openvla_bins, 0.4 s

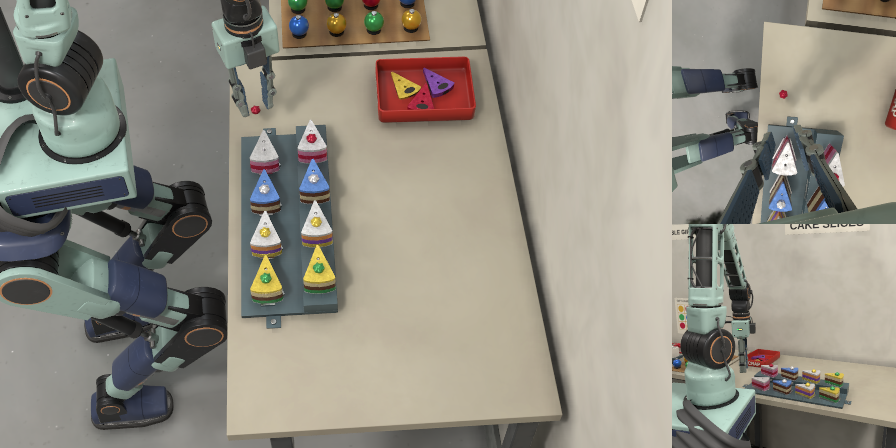R -144 -220 1707, 3 58 82, 91 -35 21, 33. Base. Camera 1365, -2 -57 -82

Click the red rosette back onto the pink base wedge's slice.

123 108 171 129 129 130 61 128 128 128
